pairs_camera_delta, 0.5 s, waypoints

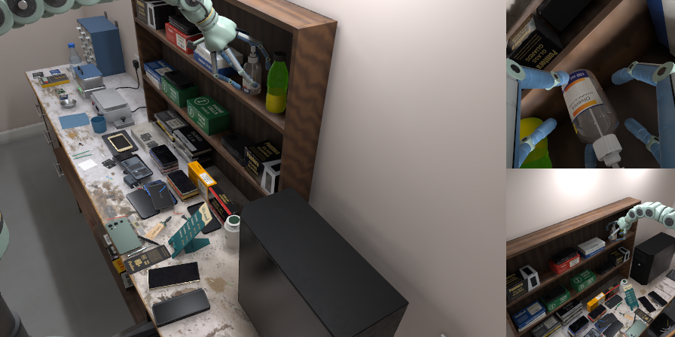R -5 -272 1144, 53 48 70, 73 -68 -9, 93, tips 0 -53 192, 49 -16 191, 31 42 192, -31 42 191, -49 -16 192. Camera 1059, 4 -79 -61

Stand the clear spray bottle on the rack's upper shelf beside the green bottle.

position x=-31 y=-7 z=-25 rotation rx=+0.0 ry=-0.6 rz=-0.6 grip=+11 thumb thumb_x=+0 thumb_y=-5 thumb_z=+0 index index_x=+6 index_y=-2 index_z=+0 middle middle_x=+3 middle_y=+5 middle_z=+0 ring ring_x=-3 ring_y=+4 ring_z=+1 little little_x=-6 little_y=-2 little_z=+0
